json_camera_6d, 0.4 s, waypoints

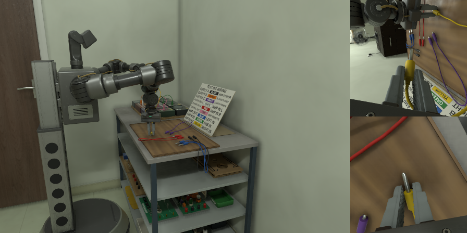R -141 99 1501, 0 97 26, -100 -1 5, 14. L -134 -181 1695, 31 63 -71, 13 71 69, 14. Base. Camera 501, 0 -97 -26
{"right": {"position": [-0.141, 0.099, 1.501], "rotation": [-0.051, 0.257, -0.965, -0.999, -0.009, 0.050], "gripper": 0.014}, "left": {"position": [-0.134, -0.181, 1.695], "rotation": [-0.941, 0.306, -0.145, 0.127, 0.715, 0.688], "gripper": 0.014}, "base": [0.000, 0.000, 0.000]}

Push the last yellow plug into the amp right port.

{"right": {"position": [-0.141, 0.069, 1.496], "rotation": [-0.055, 0.261, -0.964, -0.998, -0.010, 0.054], "gripper": 0.000}, "left": {"position": [-0.107, -0.184, 1.724], "rotation": [-0.921, 0.379, -0.091, 0.135, 0.528, 0.839], "gripper": 0.000}, "base": [0.000, 0.000, 0.000]}
